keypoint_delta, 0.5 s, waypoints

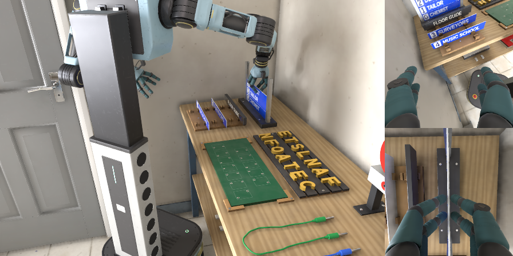R 297 539 1467, -5 96 26, 99 0 17, 6, tips 19 -12 131, 19 10 131, -19 11 131, -19 -11 130. L -229 518 1496, 72 69 -2, -19 17 -97, 112, tips 19 66 131, 19 -66 131, -19 -66 131, -19 66 131. Base. Camera 675, -2 45 89, 100 5 0

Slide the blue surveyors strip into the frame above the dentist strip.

R500492500489499497512499501t500495500i500506500m500506500r500495501 L500500500 B500500500
